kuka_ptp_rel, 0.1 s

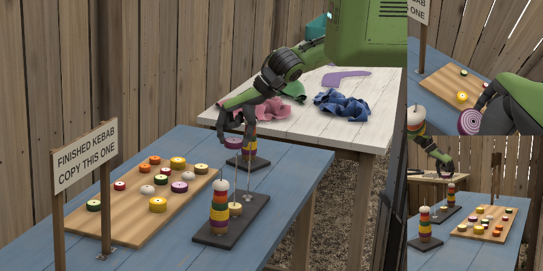R joints -48 47 138 -53 70, 274 -263 215, 8 19 -98, 94 -35 1, 25, tips 15 18 124, 15 73 125, 7 45 63, -11 43 56. Torso joints 925. Base. Camera 485 1280 802, -8 -93 -35, -100 8 3

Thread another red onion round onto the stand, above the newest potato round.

PTP_REL {A1 0.11, A2 -1.61, A3 -0.43, A4 0.35, A5 -1.62}
GRIP(10.4)
